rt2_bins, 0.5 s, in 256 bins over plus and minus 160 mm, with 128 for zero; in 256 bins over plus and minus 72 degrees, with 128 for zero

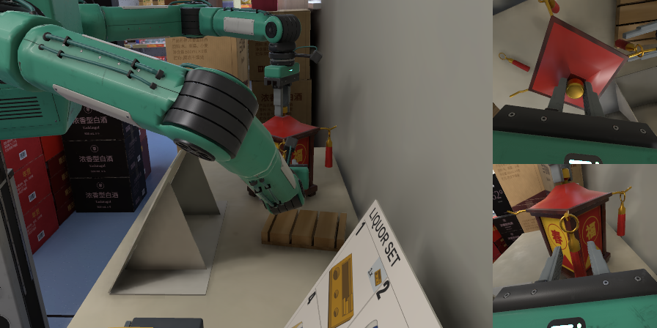R 605 -56 145, 29 96 -7, 96 -29 -1, 40. L 639 73 252, -2 -1 -100, -70 -72 2, 27. Base. Camera 321 -1038 528, 18 92 -35, 98 -20 -4

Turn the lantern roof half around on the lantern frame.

0 114 79 155 129 128 128 162 128 128 137 128 128 129 255 128 128 128
